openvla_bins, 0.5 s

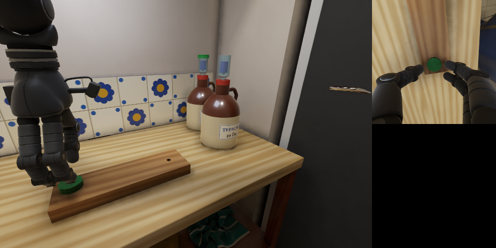R -235 78 333, -1 93 37, 27 35 -89, 47, tips 0 -35 176, 15 34 178, -15 34 178. Base. Head 23 21. Camera 277, 0 -93 -36

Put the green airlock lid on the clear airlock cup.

128 133 132 128 170 143 76 128 128 128 128 128 128 128 129 129 128 128 128 128 128
